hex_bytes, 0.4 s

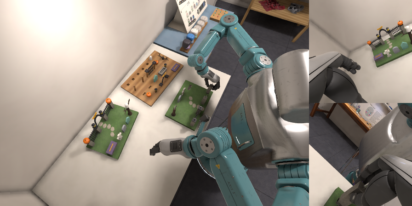R 327 847 540, 13 99 -7, 87 -15 -47, 18, tips 15 31 124, 21 64 125, 4 63 125. L 41 618 113, 0 100 0, 100 0 0, 96, tips 15 12 123, 21 -106 124, 4 -106 125. Base. Camera 941, -2 89 45, 100 2 0

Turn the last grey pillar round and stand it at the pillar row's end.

8007F98527C17FB7C5F7E800800800800800800800800800800800800800800800000800800800800800800800800800800800800
